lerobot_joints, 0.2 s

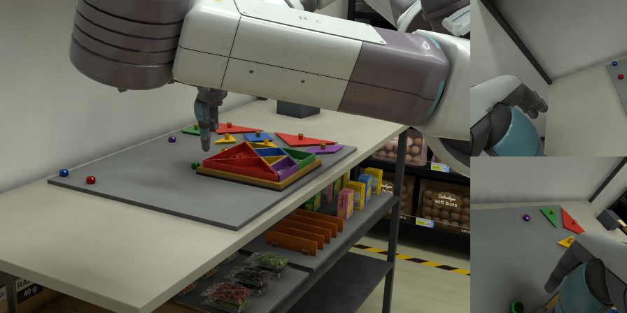R joints -19 117 24 115 67 -83 133, 616 -525 85, 0 0 -100, 12 -99 0, 12, tips 21 35 153, 23 81 155, 9 54 93. L joints 128 27 -79 122 70 -101 91, 597 -63 325, 0 0 -100, -100 0 0, 119, tips 22 14 152, 30 -130 154, 6 -130 154. Torso joints 443. Camera 280 1070 549, 15 -94 -30, -99 -17 2
{"right_j1.pos": -19.1, "right_j2.pos": 117.3, "right_j3.pos": 24.2, "right_j4.pos": 115.3, "right_j5.pos": 67.1, "right_j6.pos": -83.2, "right_j7.pos": 132.8, "right_grip.pos": 10, "right_thumb_x.pos": 21.1, "right_thumb_y.pos": 35.0, "right_thumb_z.pos": 153.0, "right_index_x.pos": 23.3, "right_index_y.pos": 81.4, "right_index_z.pos": 154.7, "right_middle_x.pos": 8.9, "right_middle_y.pos": 54.4, "right_middle_z.pos": 93.1, "left_j1.pos": 128.0, "left_j2.pos": 26.7, "left_j3.pos": -79.3, "left_j4.pos": 122.0, "left_j5.pos": 69.8, "left_j6.pos": -100.7, "left_j7.pos": 91.2, "left_grip.pos": 100, "left_thumb_x.pos": 21.5, "left_thumb_y.pos": 13.6, "left_thumb_z.pos": 151.9, "left_index_x.pos": 29.9, "left_index_y.pos": -129.6, "left_index_z.pos": 153.6, "left_middle_x.pos": 5.8, "left_middle_y.pos": -130.2, "left_middle_z.pos": 154.5, "t1.pos": 443.4}

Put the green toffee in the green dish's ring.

{"right_j1.pos": -23.7, "right_j2.pos": 121.8, "right_j3.pos": 27.0, "right_j4.pos": 111.4, "right_j5.pos": 71.2, "right_j6.pos": -82.9, "right_j7.pos": 137.0, "right_grip.pos": 10, "right_thumb_x.pos": 21.3, "right_thumb_y.pos": 35.3, "right_thumb_z.pos": 152.9, "right_index_x.pos": 22.8, "right_index_y.pos": 80.9, "right_index_z.pos": 154.7, "right_middle_x.pos": 8.9, "right_middle_y.pos": 54.3, "right_middle_z.pos": 93.2, "left_j1.pos": 128.0, "left_j2.pos": 26.6, "left_j3.pos": -79.3, "left_j4.pos": 122.1, "left_j5.pos": 69.9, "left_j6.pos": -100.7, "left_j7.pos": 91.4, "left_grip.pos": 100, "left_thumb_x.pos": 21.5, "left_thumb_y.pos": 13.6, "left_thumb_z.pos": 151.9, "left_index_x.pos": 29.9, "left_index_y.pos": -129.6, "left_index_z.pos": 153.6, "left_middle_x.pos": 5.8, "left_middle_y.pos": -130.2, "left_middle_z.pos": 154.5, "t1.pos": 443.4}
